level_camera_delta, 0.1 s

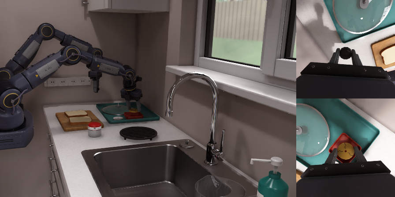R -64 460 1754, 17 94 29, 87 0 -50, 54. L -310 404 1981, 0 100 0, -11 -1 -99, 36. Base. Camera 521, 1 22 97, 100 -3 0

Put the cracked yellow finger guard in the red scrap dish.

R499506501500500500492 L500500500500500500490 B500500500
